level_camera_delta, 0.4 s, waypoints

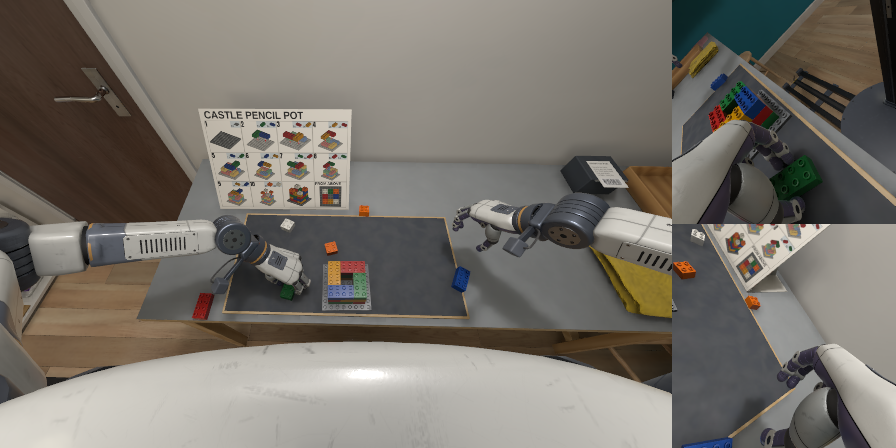R 329 555 313, 0 100 0, -51 0 86, 55, tips 14 12 125, 24 81 126, 6 82 125, -10 40 66, -22 39 59. L -124 663 226, -1 100 0, -97 -1 26, 38, tips 15 -19 124, 24 -71 126, 6 -73 125, -10 -40 66, -22 -39 59. Base. Head -1 58. Camera 697, 0 85 53, 100 0 0

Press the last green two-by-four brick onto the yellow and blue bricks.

R500500500500500500501t500500500i500500500m499500500l500500500 L500503500500500500486t500495500i500507499m500509500r500500500l500500500 B500500500
